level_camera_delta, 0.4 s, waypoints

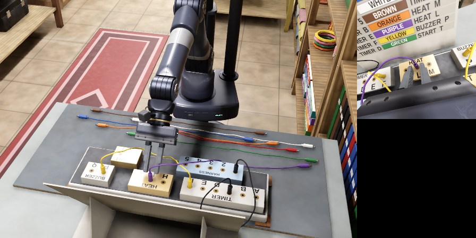R -70 801 747, -15 71 -69, -98 0 21, 19. Base. Camera 1022, 0 64 77, 100 -1 0

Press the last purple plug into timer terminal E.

R528434546506506493503 B500500500
